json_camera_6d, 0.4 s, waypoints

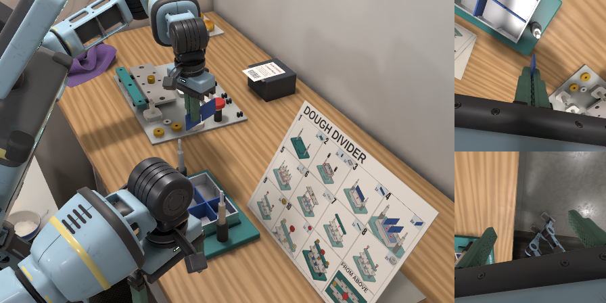R -91 217 916, 1 79 61, -65 47 -60, 110. L -82 -87 1359, 1 79 61, -74 -40 53, 2. Base. Camera 1789, -1 -79 -61
{"right": {"position": [-0.091, 0.217, 0.916], "rotation": [0.756, 0.393, -0.523, -0.654, 0.465, -0.596], "gripper": 0.110}, "left": {"position": [-0.082, -0.087, 1.359], "rotation": [-0.670, 0.460, -0.583, -0.742, -0.403, 0.535], "gripper": 0.002}, "base": [0.000, 0.000, 0.000]}

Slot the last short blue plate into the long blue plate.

{"right": {"position": [-0.091, 0.217, 0.916], "rotation": [0.756, 0.394, -0.523, -0.654, 0.465, -0.596], "gripper": 0.110}, "left": {"position": [-0.096, -0.044, 1.278], "rotation": [-0.838, 0.337, -0.428, -0.545, -0.506, 0.669], "gripper": 0.000}, "base": [0.000, 0.000, 0.000]}
